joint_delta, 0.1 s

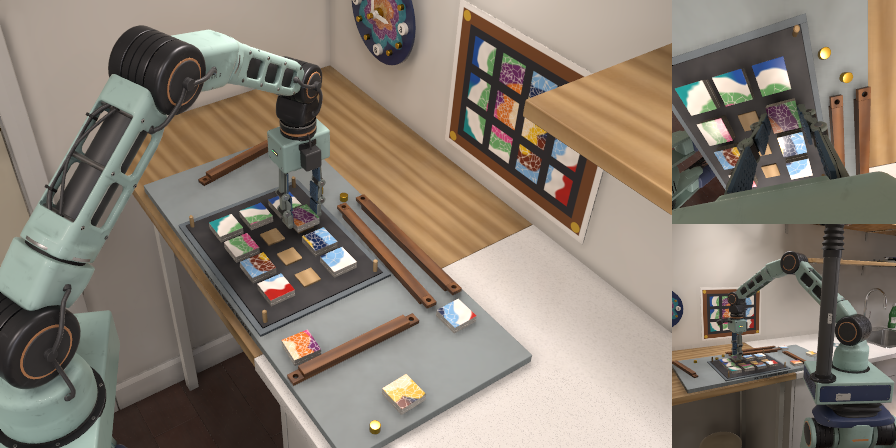R joints -45 45 6 80 -5 55 -62, 416 442 62, 0 0 -100, 91 42 0, 47. Torso joints 418. Base. Camera 324 -676 1000, 11 75 -65, 99 -14 0

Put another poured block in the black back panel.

R500501500501500498501494
